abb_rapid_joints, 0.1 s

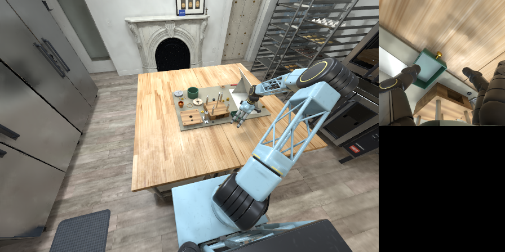R joints 59 53 33 91 -29 45 -144, 657 -422 988, 5 9 -99, -60 80 4, 102, tips 0 -64 176, 30 125 157, 0 62 178, -30 125 157. Torso joints 647. Base. Camera 15 186 1793, 62 -14 -77, -22 -98 0
MoveAbsJ [59.3,53.4,32.8,91.2,-28.9,44.9,-143.7], vmax, fine, tool0;
g_MoveTo 102.5;
Set_thumb [0.0,-64.1,176.0];
Set_index [30.3,124.8,157.0];
Set_middle [0.0,61.7,178.3];
Set_ring [-30.3,124.6,156.7];
Set_torso [646.8];
Set_base [0.0,0.0,0.0];

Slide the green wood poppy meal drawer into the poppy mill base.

MoveAbsJ [53.9,53.3,27.7,87.4,-26.8,45.5,-130.5], vmax, fine, tool0;
g_MoveTo 102.2;
Set_thumb [0.0,-63.6,176.0];
Set_index [30.3,124.7,157.7];
Set_middle [0.0,61.5,178.0];
Set_ring [-30.3,124.8,157.1];
Set_base [0.2,0.0,0.0];
